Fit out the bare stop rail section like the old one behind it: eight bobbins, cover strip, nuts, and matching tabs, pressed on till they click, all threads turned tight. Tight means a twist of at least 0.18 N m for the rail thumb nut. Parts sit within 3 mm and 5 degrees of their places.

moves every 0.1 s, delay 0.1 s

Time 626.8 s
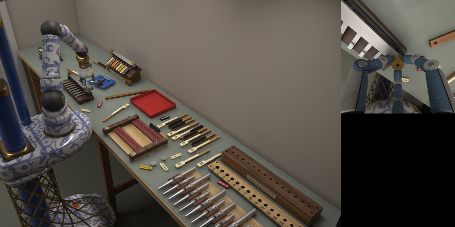C534 R368762712500600499586500449027t500478646i518510646m481510646e351646653

R500500500500444501500t500499500i501501500m499501500
R500500500500443500500i502501500
R500499500500443500500i502501500
R500499500500443501500i501501500
R500500500500444501500t500499500m499501500
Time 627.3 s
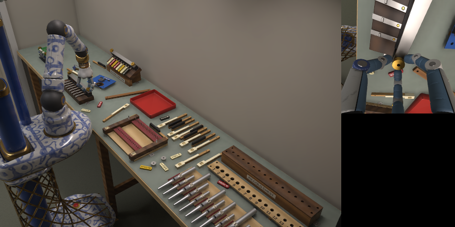C534 R368762712500600499585500552029t500477646i520511646m480511646e359645652

R500500500500445500500
R500500500500445500500
R500500500500444501500
R500500500500443501500i501501500
R500499500500444500500
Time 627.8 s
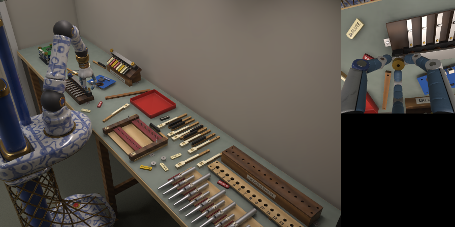C534 R368762712500600500496500600031t500476646i520511646m479512646e367646651

R499499499500443500500
R500500499500443500500
R500500500500444500500
R500500501500443501500
R500500500500444501500
